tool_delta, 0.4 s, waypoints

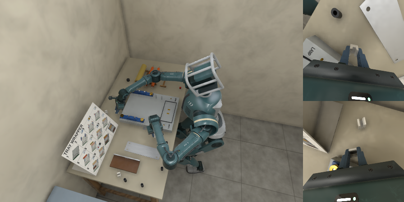R -353 1280 924, -42 90 -13, -28 1 96, 21. L -32 1279 693, 0 100 0, -94 0 -33, 23. Base. Camera 1334, -4 78 62, 100 5 0

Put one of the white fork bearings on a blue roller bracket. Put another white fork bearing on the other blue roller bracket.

R428570395493500515491 L458509477499500507491 B500500500
